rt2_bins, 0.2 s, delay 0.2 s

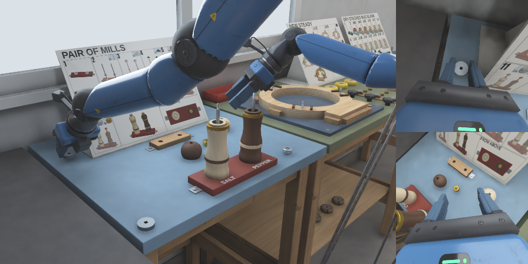R 530 -60 117, 46 54 -71, 76 -65 0, 70. L 735 343 18, 71 0 -71, -1 -100 0, 32. Base. Camera -141 687 422, 68 -63 -38, -67 -74 0

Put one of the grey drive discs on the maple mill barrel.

0 128 128 143 128 128 128 64 128 128 144 128 128 128 255 128 128 128
